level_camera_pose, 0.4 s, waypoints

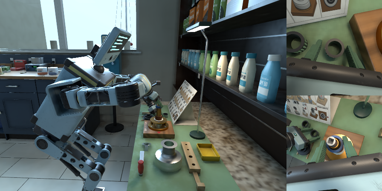R 106 364 1048, 57 76 32, 47 1 -88, 43. L 146 541 1218, 56 76 -33, -51 0 -86, 63. Base. Camera 559, 0 28 96, 100 -1 0
R527591512557576532547501412043 L536635554556576467449500414063 B500500500

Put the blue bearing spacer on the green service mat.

R528573507557576531547501412034 L537627555556576468451499413070
